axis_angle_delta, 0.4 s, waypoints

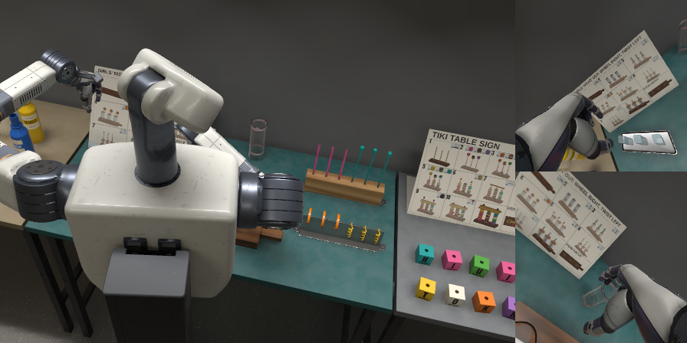R 565 -20 209, 0 0 -100, 99 -13 0, 82, tips 15 -2 125, 24 95 126, 7 95 126, -10 41 66, -22 39 60. L 650 303 313, 0 0 -100, -97 25 0, 27, tips 15 -18 124, 15 -76 126, 6 -43 75, -10 -40 66, -21 -39 59. Base. Camera -574 -132 1281, 70 -5 -71, 0 -100 7

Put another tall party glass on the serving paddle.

right position: 5.7 -6.0 -0.1; rotation: -0.91 -0.41 -0.02 0.5; gripper: 8.3; thumb: 0.0 -0.1 0.0; index: 0.0 0.0 0.0; middle: 0.0 0.0 0.0; ring: 0.0 0.0 -0.1; little: 0.0 0.0 0.0
left position: 0.0 0.0 0.0; gripper: 2.6; thumb: 0.0 0.0 0.0; index: 0.0 0.0 0.0; middle: 0.0 0.1 -0.1; ring: 0.0 0.0 -0.1; little: 0.1 0.0 0.0
base: 0.0 0.0 0.0
